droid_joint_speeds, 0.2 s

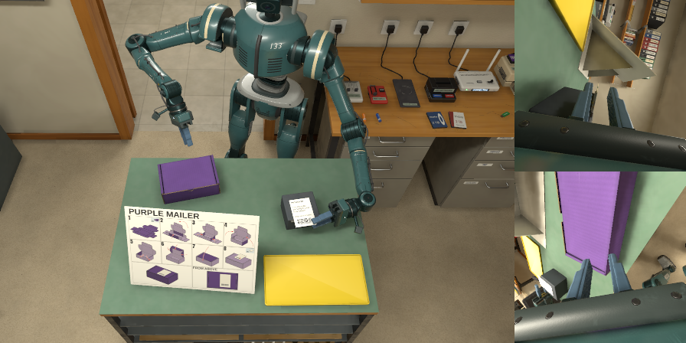R joints 61 62 -69 123 70 -59 94, 448 -162 1024, 37 42 -83, -46 -70 -55, 26. L joints 19 36 4 55 122 -68 -8, 563 394 960, 71 -71 -6, 4 -5 100, 24. Torso joints 486. Base. Camera 1327 443 2269, -55 -20 -81, -37 93 2

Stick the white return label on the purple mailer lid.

[0.00, 0.00, 0.00, 0.00, 0.00, 0.00, 0.00, 0.76, 0.00, 0.00, 0.00, 0.00, 0.00, 0.00, 0.00, 0.99, 0.000, 0.000, 0.000, 0.00]
